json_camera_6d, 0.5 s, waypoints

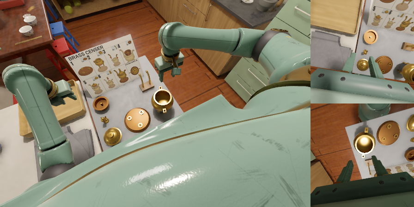R 57 -128 593, 0 43 90, -89 41 -19, 54. L -377 -17 541, -12 22 97, 89 -41 20, 38. Base. Camera 801, 0 -44 -90
{"right": {"position": [0.057, -0.128, 0.593], "rotation": [0.455, 0.801, -0.388, -0.890, 0.412, -0.195], "gripper": 0.054}, "left": {"position": [-0.377, -0.017, 0.541], "rotation": [-0.437, -0.887, 0.149, 0.892, -0.406, 0.200], "gripper": 0.038}, "base": [0.000, 0.000, 0.000]}

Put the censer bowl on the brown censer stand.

{"right": {"position": [0.057, -0.076, 0.700], "rotation": [0.456, 0.801, -0.388, -0.890, 0.411, -0.196], "gripper": 0.054}, "left": {"position": [-0.377, 0.035, 0.648], "rotation": [-0.437, -0.887, 0.148, 0.892, -0.406, 0.199], "gripper": 0.038}, "base": [0.000, 0.000, 0.000]}
